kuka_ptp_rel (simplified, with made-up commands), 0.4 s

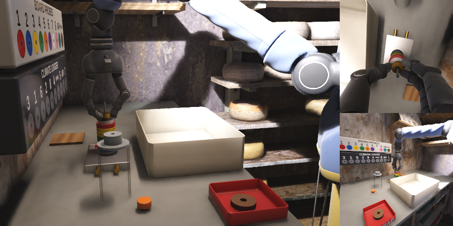R joints 3 124 -6 104 -79 32 145, 525 -729 1011, -1 0 -100, 76 -65 0, 19, tips 0 -21 176, 15 21 178, -15 20 178. Torso joints 496. Base. Camera 1162 -108 1222, -82 -52 -24, -53 85 -1

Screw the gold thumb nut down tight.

PTP_REL {A1 0.14, A2 1.02, A3 -1.28, A4 0.44, A5 1.84, A6 0.36, A7 15.27}
GRIP(4.3)
